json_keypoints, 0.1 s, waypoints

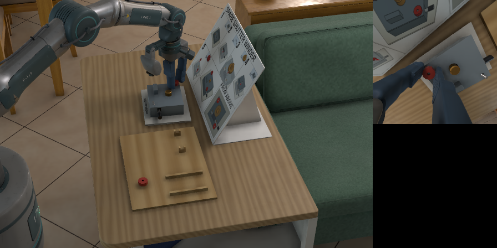R 609 458 65, 0 -1 -100, -78 -62 1, 26. Base. Camera 442 -1268 1239, 10 78 -61, 99 -13 -2
{"arm": {"points": [608.9, 459.5, 185.2, 626.6, 471.9, 65.0, 591.0, 443.5, 65.5]}, "base": [0.0, 0.0, 0.000]}

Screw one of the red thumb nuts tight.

{"arm": {"points": [607.0, 470.6, 184.5, 616.2, 466.9, 64.5, 596.8, 471.9, 64.6]}, "base": [-0.3, 0.9, 0.000]}
